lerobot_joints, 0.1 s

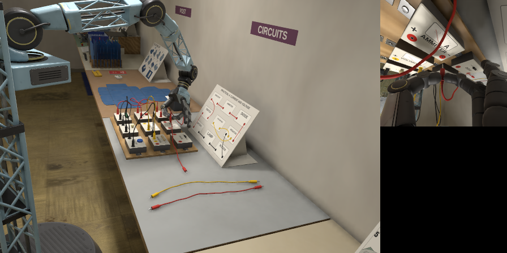R joints 19 75 20 68 -35 81 85, 694 -166 99, -61 -19 -77, 29 -96 0, 4, tips 0 -17 158, 30 95 176, 0 10 160, -30 95 177. Torso joints 707. Base. Camera -430 -1201 712, 72 58 -39, 65 -75 8
{"j1.pos": 19.0, "j2.pos": 75.3, "j3.pos": 19.7, "j4.pos": 68.2, "j5.pos": -34.8, "j6.pos": 80.7, "j7.pos": 84.9, "grip.pos": 3, "thumb_x.pos": 0.0, "thumb_y.pos": -17.1, "thumb_z.pos": 157.8, "index_x.pos": 30.3, "index_y.pos": 94.7, "index_z.pos": 176.4, "middle_x.pos": 0.0, "middle_y.pos": 10.2, "middle_z.pos": 160.3, "ring_x.pos": -30.3, "ring_y.pos": 95.0, "ring_z.pos": 176.7, "t1.pos": 707.0, "forward.pos": 0.0, "left.pos": 0.0, "turn_left.pos": 0.0}

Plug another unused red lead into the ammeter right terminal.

{"j1.pos": 18.5, "j2.pos": 77.3, "j3.pos": 19.4, "j4.pos": 66.2, "j5.pos": -34.3, "j6.pos": 81.4, "j7.pos": 84.7, "grip.pos": 0, "thumb_x.pos": 0.0, "thumb_y.pos": -6.1, "thumb_z.pos": 150.8, "index_x.pos": 30.3, "index_y.pos": 91.7, "index_z.pos": 177.4, "middle_x.pos": 0.0, "middle_y.pos": -7.8, "middle_z.pos": 149.3, "ring_x.pos": -30.3, "ring_y.pos": 94.0, "ring_z.pos": 176.7, "t1.pos": 707.0, "forward.pos": 0.0, "left.pos": 0.0, "turn_left.pos": 0.0}
